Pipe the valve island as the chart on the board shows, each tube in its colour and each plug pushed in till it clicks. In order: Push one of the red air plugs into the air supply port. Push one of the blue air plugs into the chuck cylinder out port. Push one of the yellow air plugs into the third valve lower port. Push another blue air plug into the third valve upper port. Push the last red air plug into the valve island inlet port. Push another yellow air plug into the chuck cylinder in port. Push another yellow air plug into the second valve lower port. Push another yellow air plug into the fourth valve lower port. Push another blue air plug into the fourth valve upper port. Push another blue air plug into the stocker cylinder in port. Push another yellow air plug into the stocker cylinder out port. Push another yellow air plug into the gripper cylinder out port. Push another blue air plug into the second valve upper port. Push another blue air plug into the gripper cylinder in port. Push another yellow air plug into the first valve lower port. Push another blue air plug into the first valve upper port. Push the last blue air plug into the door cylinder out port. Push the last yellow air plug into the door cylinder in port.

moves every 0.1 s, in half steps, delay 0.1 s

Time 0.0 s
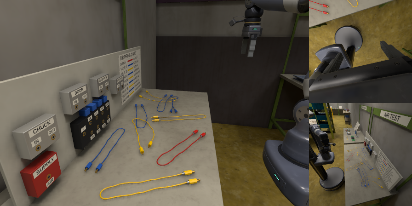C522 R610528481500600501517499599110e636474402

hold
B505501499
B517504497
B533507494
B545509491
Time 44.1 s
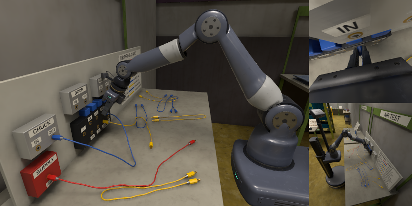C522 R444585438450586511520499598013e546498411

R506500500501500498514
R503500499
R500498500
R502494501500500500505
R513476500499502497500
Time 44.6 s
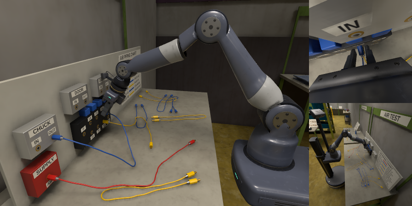C522 R444585438451586511520499598030e546498411

R527456496496506492500
R547442492492520474500
R567444488485536455500
R592464484483556456500
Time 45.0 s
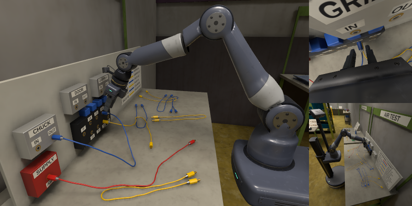C522 R453575436469594511534500594030e549495409

R611490482485572470500
R622506481487578481500
R626516483491580489500
R623524484496580494500
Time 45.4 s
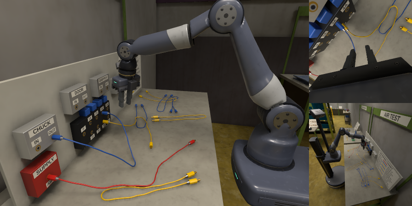C522 R474574433489599512574500567030e559487406

R622526481499580497500
R622526481499580497500
R620526481501578498500
R619528483503578499500
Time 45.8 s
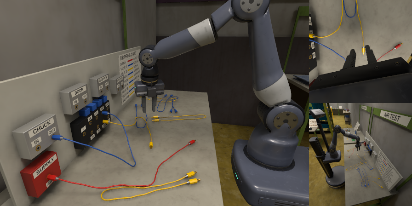C522 R503581429499599515600500507030e573480402

R619532483507580498500
R618536482513578494500
R613540483520574490500
R600552485532566479500
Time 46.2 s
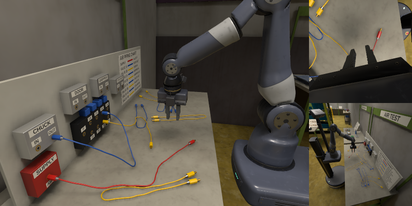C522 R528589425512597521588499452030e582477399

R580562488540552469500
R549558493532532475500
R524548497517516487500
R511528499506506494500
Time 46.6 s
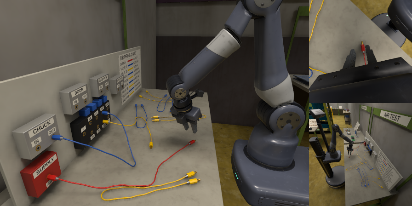C522 R539600423534587535572499430030e568482398

R504508501501502498500
hold
R500498500
hold
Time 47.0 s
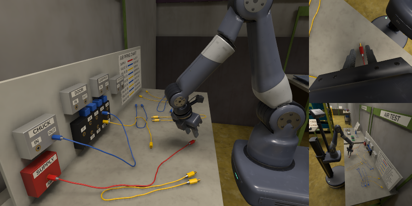C522 R540602423536586535571499429030e566483398

hold
hold
R499502502
hold
hold
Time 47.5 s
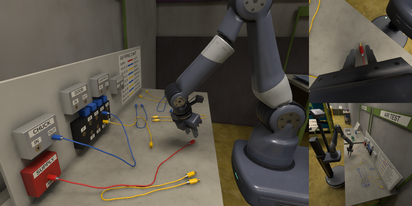C522 R540603423536586535571499429030e566483398

hold
R504522501500506500500
R503546503500510500500
R501550504500508500500
